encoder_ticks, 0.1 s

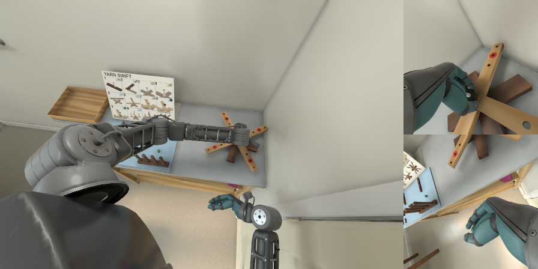R joints 14 14 -49 99 60 -88 54, 252 79 172, -87 36 -33, 46 37 -80, 10, tips 15 34 125, 21 59 125, 4 59 125, -12 60 122. L joints 25 32 -44 81 3 -74 81, 573 306 87, -1 1 -100, -73 -68 0, 24, tips 16 -29 123, 24 -67 125, 6 -69 125, -10 -40 60. Torso joints 553. Base. Head 61 62. Camera 192 56 879, 23 41 -88, 87 -49 0
2203,2210,1493,3172,2733,1044,2667,10,15,34,125,21,59,125,4,59,125,-12,60,122,2335,2412,1544,2972,2084,1204,2975,24,16,-29,123,24,-67,125,6,-69,125,-10,-40,60,553,0,0,2048,2737,2753

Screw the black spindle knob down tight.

2204,2209,1493,3172,2734,1043,2667,10,15,34,124,21,60,125,4,59,125,-13,60,122,2333,2515,1502,3013,2210,1413,2742,9,17,-52,115,23,-56,122,6,-58,121,-10,-41,57,553,0,0,2048,2737,2753
